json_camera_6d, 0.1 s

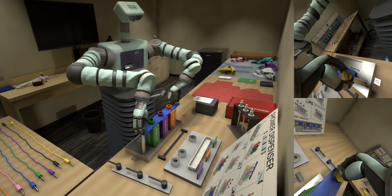R -22 126 692, 7 92 38, -42 37 -83, 0, tips 27 47 96, 20 52 105, 5 52 104. L 150 19 919, 5 92 40, 88 -23 41, 31, tips 13 -19 104, 20 -62 105, 6 -62 105. Base. Camera 544, -6 -92 -40
{"right": {"position": [-0.022, 0.126, 0.692], "rotation": [0.903, 0.106, -0.417, -0.425, 0.371, -0.826], "gripper": 0.000, "thumb": [0.027, 0.047, 0.096], "index": [0.020, 0.052, 0.105], "middle": [0.005, 0.052, 0.104]}, "left": {"position": [0.150, 0.019, 0.919], "rotation": [-0.471, -0.329, 0.818, 0.881, -0.230, 0.414], "gripper": 0.031, "thumb": [0.013, -0.019, 0.104], "index": [0.020, -0.062, 0.105], "middle": [0.006, -0.062, 0.105]}, "base": [0.000, 0.000, 0.000]}

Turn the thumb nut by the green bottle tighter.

{"right": {"position": [-0.021, 0.124, 0.698], "rotation": [0.905, 0.114, -0.411, -0.422, 0.377, -0.824], "gripper": 0.047, "thumb": [0.014, 0.005, 0.104], "index": [0.021, 0.066, 0.106], "middle": [0.006, 0.068, 0.105]}, "left": {"position": [0.150, 0.018, 0.920], "rotation": [-0.642, -0.270, 0.718, 0.765, -0.298, 0.571], "gripper": 0.037, "thumb": [0.013, -0.014, 0.104], "index": [0.020, -0.064, 0.105], "middle": [0.006, -0.064, 0.105]}, "base": [0.000, 0.000, 0.000]}
